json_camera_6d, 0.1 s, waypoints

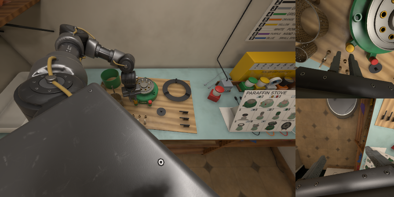R 423 210 263, 0 57 82, -31 -78 54, 110. L -100 5 792, 0 56 83, 97 -20 13, 22. Base. Head 43 56. Camera 780, 0 -56 -83
{"right": {"position": [0.423, 0.210, 0.263], "rotation": [-0.952, 0.253, -0.171, -0.305, -0.784, 0.540], "gripper": 0.110}, "left": {"position": [-0.100, 0.005, 0.792], "rotation": [-0.240, -0.805, 0.542, 0.971, -0.200, 0.133], "gripper": 0.022}, "base": [0.000, 0.000, 0.000], "head": [0.759, 0.970]}

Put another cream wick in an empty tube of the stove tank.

{"right": {"position": [0.423, 0.210, 0.263], "rotation": [-0.948, 0.262, -0.181, -0.319, -0.785, 0.531], "gripper": 0.110}, "left": {"position": [-0.139, 0.056, 0.775], "rotation": [-0.228, -0.803, 0.550, 0.974, -0.190, 0.127], "gripper": 0.022}, "base": [0.001, 0.000, 0.000], "head": [0.755, 0.970]}
